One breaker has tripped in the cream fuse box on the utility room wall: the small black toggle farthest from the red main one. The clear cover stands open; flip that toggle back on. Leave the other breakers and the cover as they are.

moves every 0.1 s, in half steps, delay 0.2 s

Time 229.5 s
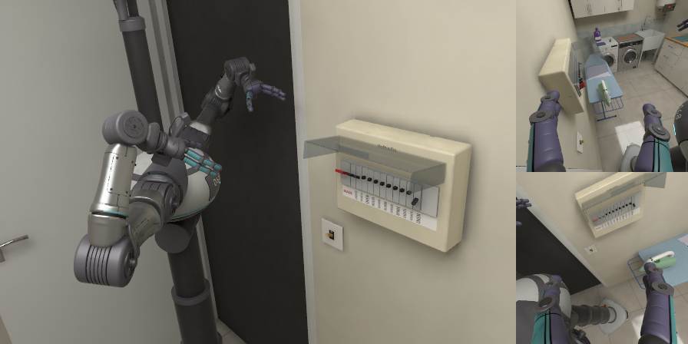C524 R472576454568556548543522413083t500450596i508549597m492549597e432600407 L503575543545541420411517459083t500550596i508451597m492451597e461590615

hold
Rt500505502i500498501m500498501
Rt500521507i500487505m500487505
Rt500543505i500472507m500472507
Rt500559495i500465505m500465505
Rt500557483i500468501m500468501
Ri500479499m500479499
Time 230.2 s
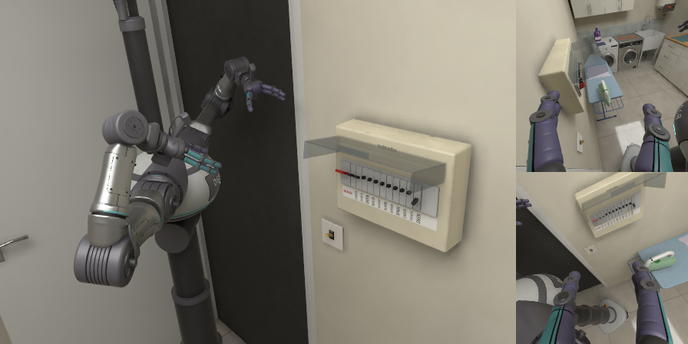C524 R472576454568556548543522413027t500489603i508527604m492527604e432600407 L503575543545541420411517459083t500550596i508451597m492451597e461590615

Rt500515491i500494500m500494500
Rt500506496i500494499m500494499
Rt500502498i500489493m500489493
Rt500494502i500486482m500486482
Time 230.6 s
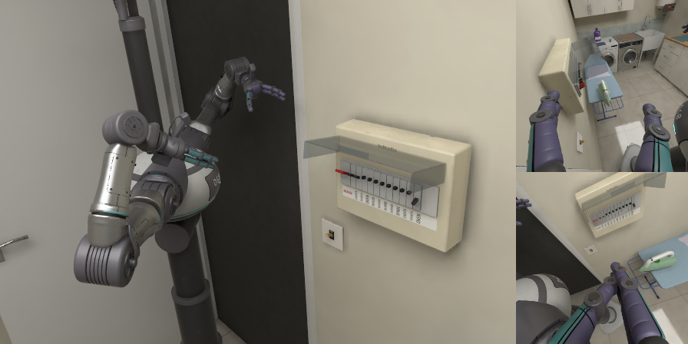C524 R472576454568556548543522413000t500514595i508516604m492516604e432600407 L503575543545541420411517459083t500550596i508451597m492451597e461590615

Rt500489501i500493471m500493471
Rt500488501i500498474m500498474
Rt500489502i500504483m500504483
Rt500486507i500501491m500501491
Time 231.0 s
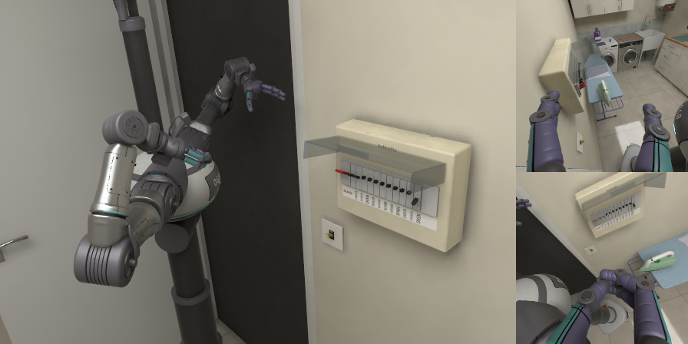C524 R472576454568556548543522413000t500515589i508506583m492506583e432600407 L503575543545541420411517459083t500550596i508451597m492451597e461590615

Rt500489506
Rt500495502i500501497m500501497
R503510493504506502500t500497501
R506526481514514505500i500500498m500500498
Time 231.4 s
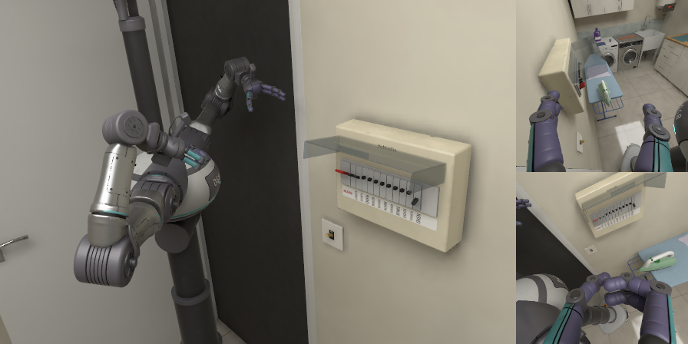C524 R472576454568556548543522413000t500502595i508507574m492507574e432600407 L503575543545541420411517459083t500550596i508451597m492451597e461590615

R511542465524526510500i500500499m500500499
R516558454532534514500
R520568449539540516500
R522570449545544517500
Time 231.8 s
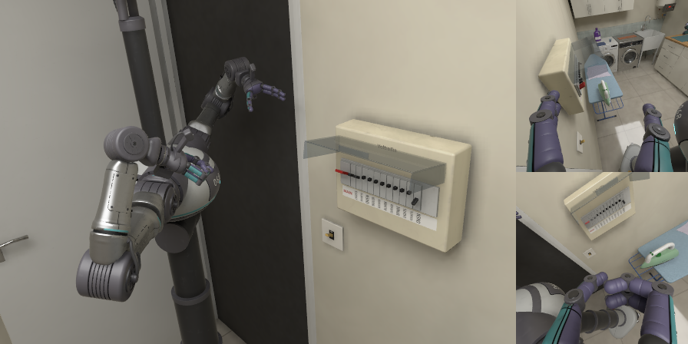C524 R474585447572553545526539412000t500500596i508507572m492507572e430612408 L503575543545541420411517459083t500550596i508451597m492451597e461590615

R525570452549546516500
R527566456549546516500
R528562460551544515500
R527558463552542514500
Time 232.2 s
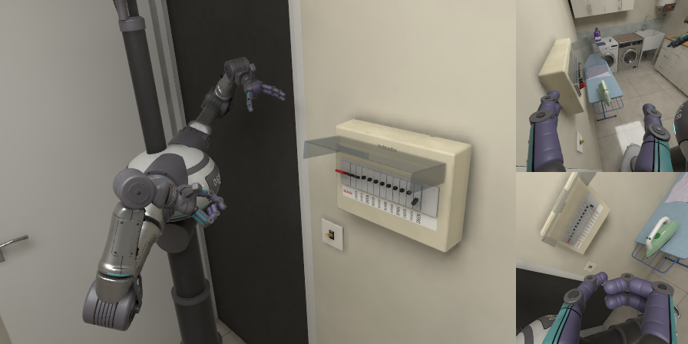C524 R479600437580548537492569428000t500500596i508507571m492507571e425631414 L503575543545541420411517459083t500550596i508451597m492451597e461590615

R529554469552540514500
R533550474554540513500e477530529
R534546478554538513500
R534542483555536512500
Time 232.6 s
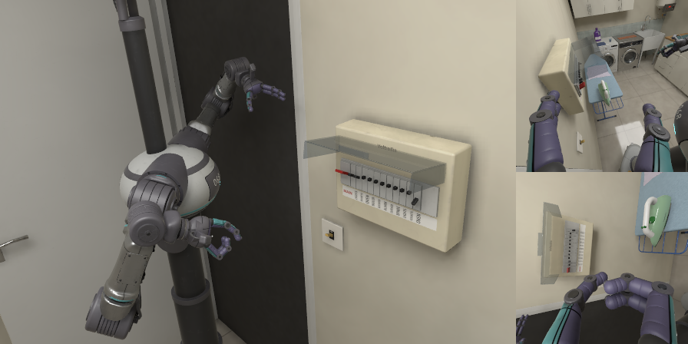C524 R486612430585543529467588467000t500500596i508507571m492507571e420640421 L503575543545541420411517459083t500550596i508451597m492451597e461590615

R536538489557536513500
R539534492558536512500
R539530496558534512500
R543528501560532511500
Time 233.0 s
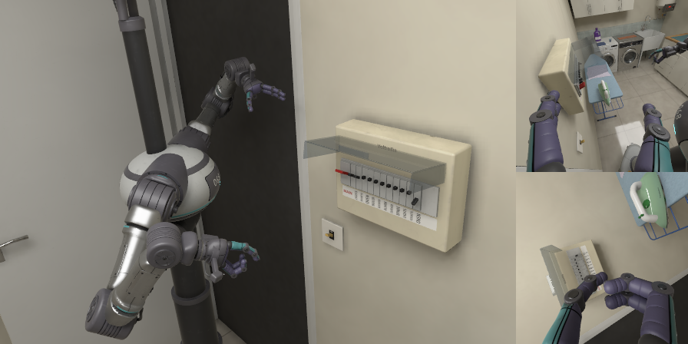C524 R494620427589540523456589516000t500500596i508507571m492507571e419644425 L503575543545541420411517459083t500550596i508451597m492451597e461590615

R544524505560530511500
R546520509561530513500e522502494
R548514515561530513500
R550512518561528513500
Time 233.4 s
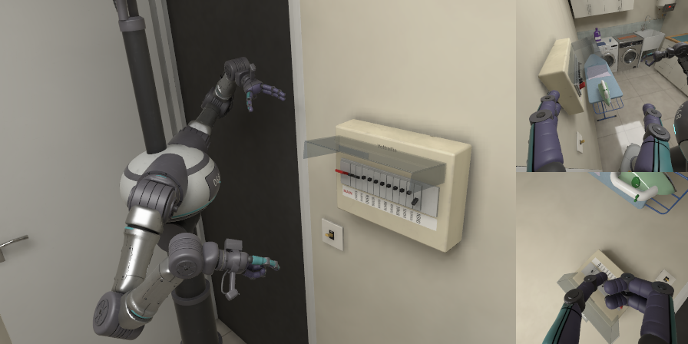C524 R503626427590538520458567561000t500500596i508507571m492507571e423646425 L503575543545541420411517459083t500550596i508451597m492451597e461590615

R542508517553522511500
R531504512537514507500
R521502509526512506500
R517502503521512505500e566546551
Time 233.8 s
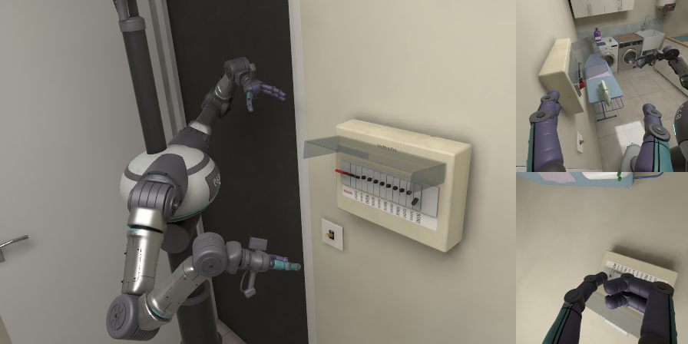C524 R512628431591537519467536587000t500500596i508507571m492507571e431647424 L503575543545541420411517459083t500550596i508451597m492451597e461590615

R519502509522510506500e604568592
R529502519527508507500e607548593
R542502524541514509500e615522597
R553500528555520514500e620502608
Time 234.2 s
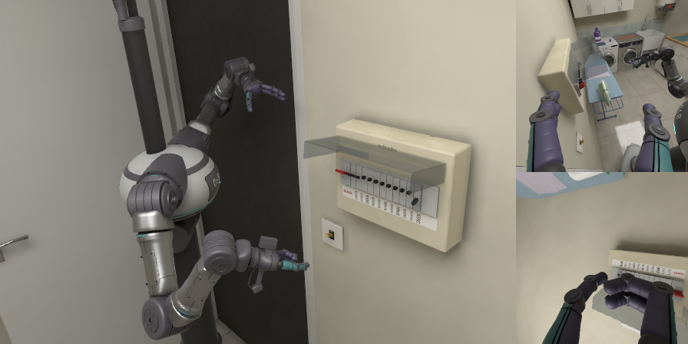C524 R517628433591538519473518594000t500500596i508507571m492507571e448656438 L503575543545541420411517459083t500550596i508451597m492451597e461590615

R561498537562522517500e611480605
R567496541563520519500e591464592
R568494542562520521500e575456579
R569492544561520523500e561452567
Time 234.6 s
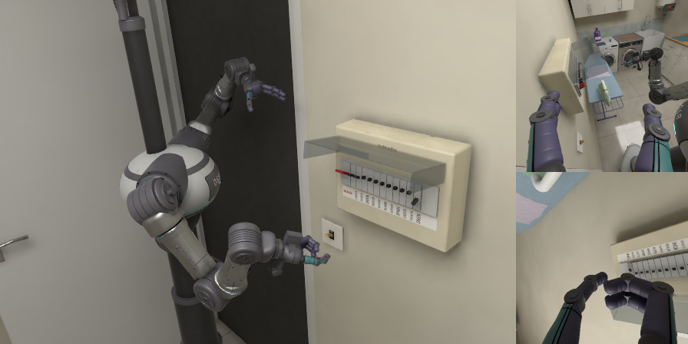C524 R530628440589540522488474596000t500500596i508507571m492507571e472653460 L503575543545541420411517459083t500550596i508451597m492451597e461590615

R572492544562520524500
R577490545560520525500
R581488547560520528500
R581488547557518530500
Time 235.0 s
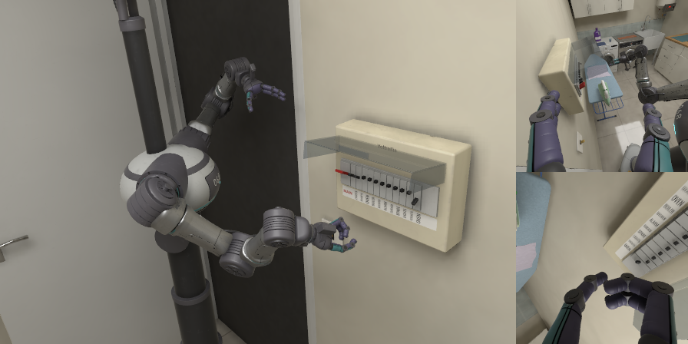C524 R546626450585544529509433574000t500500596i508507571m492507571e483642472 L503575543545541420411517459083t500550596i508451597m492451597e461590615

R576490544551516530500
R571492540544516527500e529446499
R561494533538514525500
R548494525530510520500
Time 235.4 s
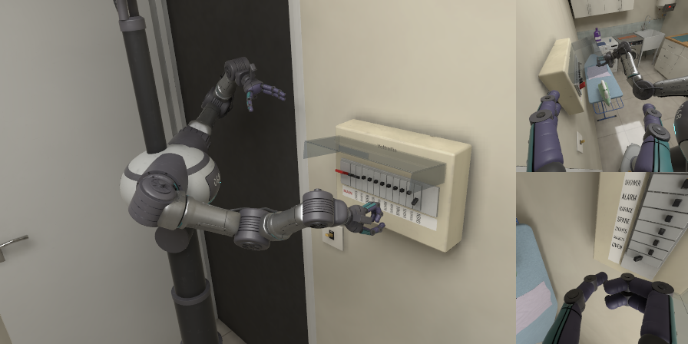C524 R563624460579549536533415541000t500500596i508507571m492507571e491630475 L503575543545541420411517459083t500550596i508451597m492451597e461590615

R533496518519506513500e516460495
R521498512513504508500e510470500
R510498507
R501498502501500502500
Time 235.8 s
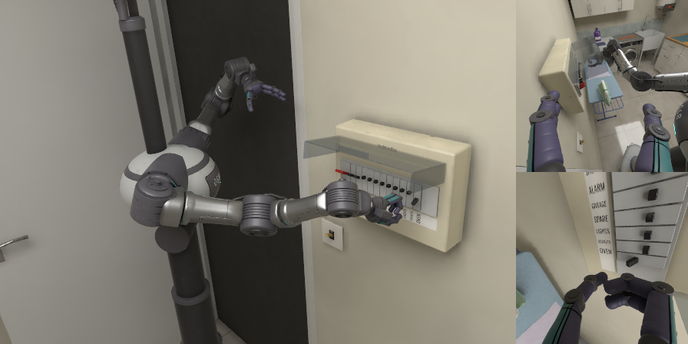C524 R571623464576551540545414525000t500500596i508507571m492507571e494621474 L503575543545541420411517459083t500550596i508451597m492451597e461590615

hold
R499500498
R504500502500500497500
R515500511504500492500
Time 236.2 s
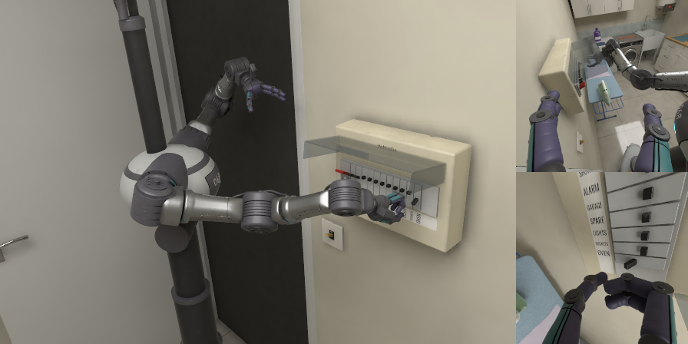C524 R571623464575552541545414524000t500500596i508507571m492507571e494621474 L503575543545541420411517459083t500550596i508451597m492451597e461590615

R529500519509500486500
R532502521510500483500
R530500518508500484500
R520494510508500487500
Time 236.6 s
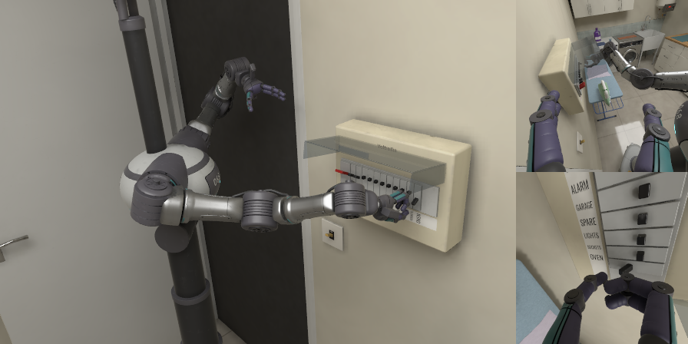C524 R576623468580543543538410520000t500500596i508507571m492507571e495620474 L503575543545541420411517459083t500550596i508451597m492451597e461590615

R508486504506500488500
R501480502506500488500
R500476500506500488500
R499476498505500489500
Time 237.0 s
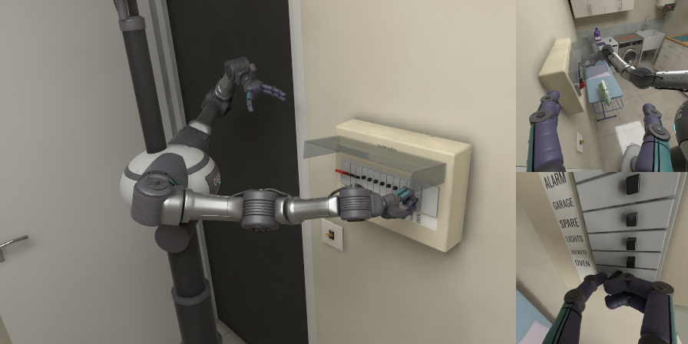C524 R579621469583533545529406515000t500499596i508507571m492507571e495619474 L503575543545541420411517459083t500550596i508451597m492451597e461590615

R496474498503500490500
R493474497504500492500t500506498
R493476497504500495500
Rt500514495
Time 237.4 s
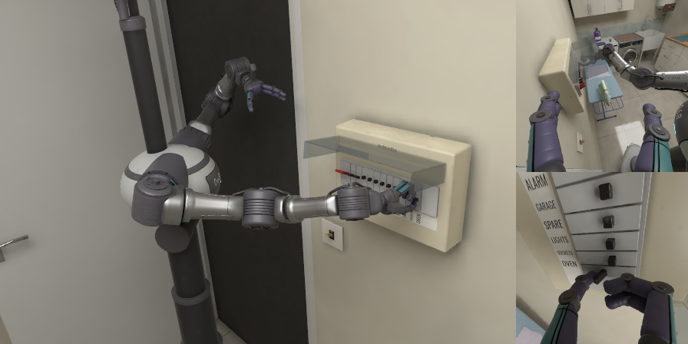C524 R579617469585526546523403512010t500486601i508507571m492507571e495619475 L503575543545541420411517459083t500550596i508451597m492451597e461590615

Rt500517494
R498500501500500500500t500513494
Rt500514494
Rt500514494
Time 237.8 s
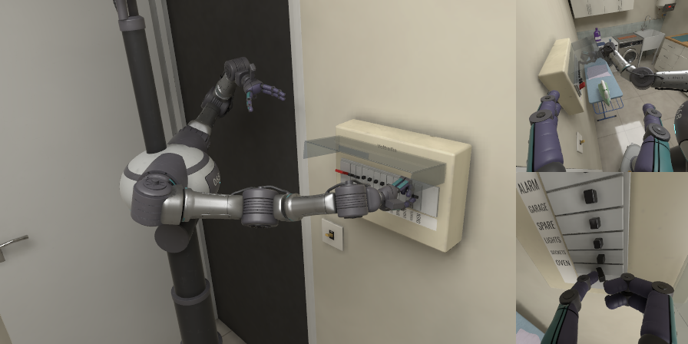C524 R578615469585525546522403512004t500492599i508507571m492507571e495619475 L503575543545541420411517459083t500550596i508451597m492451597e461590615

R494498499t500515493
R485506493498500501500t500516492
R471514487496500508500t500517491e492524506
R450518475492500516500
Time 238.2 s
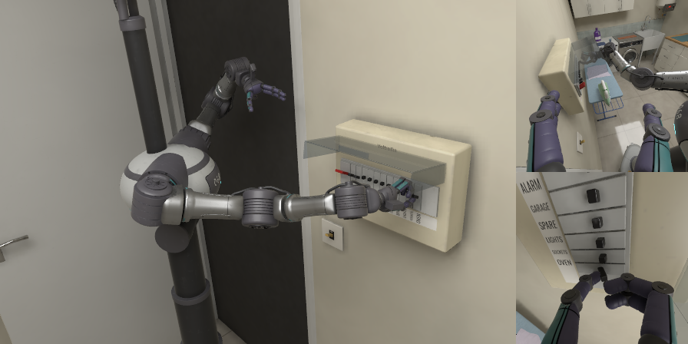C524 R577616468585525546522403512000t500498597i508507571m492507571e494620476 L503575543545541420411517459083t500550596i508451597m492451597e461590615

R433520462488500521500t500501500
R421520456486500525500t500493504
R415520455486500528500t500492505
R419520457487500527500t500493504e493524490
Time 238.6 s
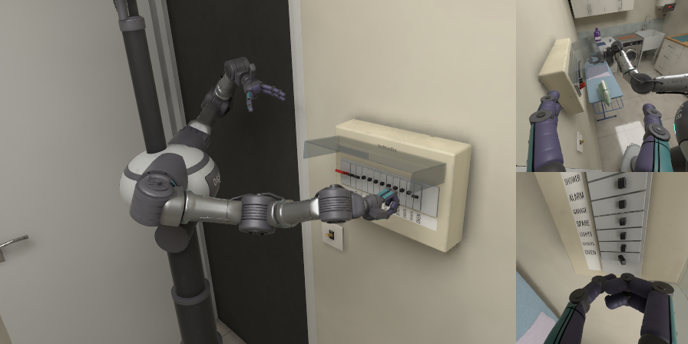C524 R564620461581540543535409519000t500507593i508507571m492507571e492625477 L503575543545541420411517459083t500550596i508451597m492451597e461590615

R431516463488500521500t500496502e494522485
R450512472492500516500
R467508482496500508500
R484506492498500504500
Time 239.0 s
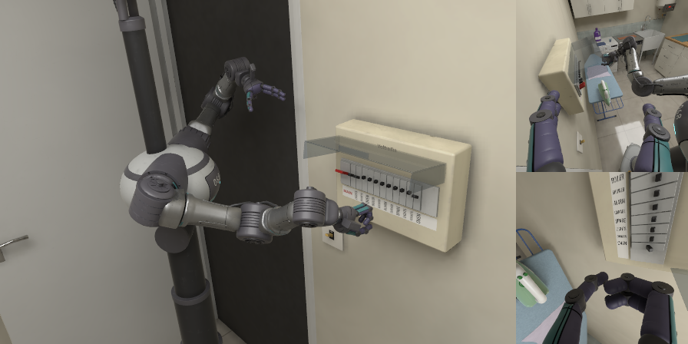C524 R549624453573556539549417527000t500500596i508507571m492507571e491629475 L503575543545541420411517459083t500550596i508451597m492451597e461590615

hold
hold
hold
hold
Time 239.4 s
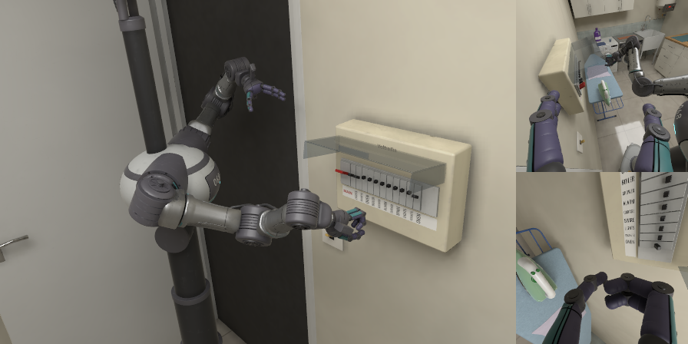C524 R547625452572558539551418527000t500500596i508507571m492507571e491630475 L503575543545541420411517459083t500550596i508451597m492451597e461590615

hold
hold
hold
hold
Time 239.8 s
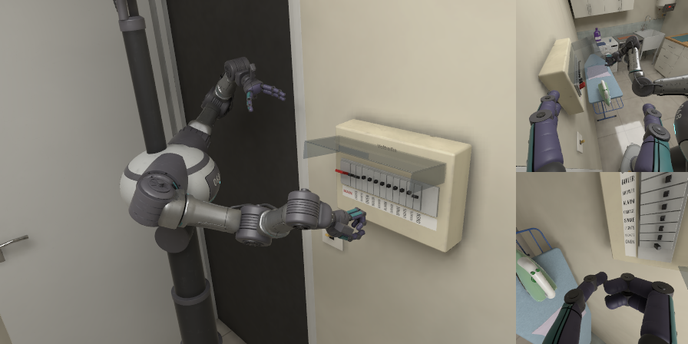C524 R547625452572558539551418527000t500500596i508507571m492507571e491630475 L503575543545541420411517459083t500550596i508451597m492451597e461590615

hold
hold
hold
hold
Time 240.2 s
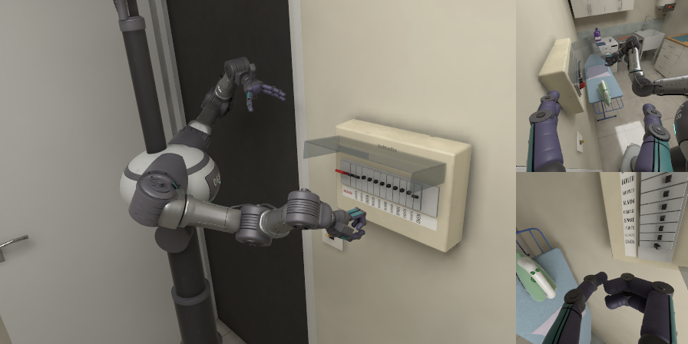C524 R547625452572558539551418527000t500500596i508507571m492507571e491630475 L503575543545541420411517459083t500550596i508451597m492451597e461590615

done
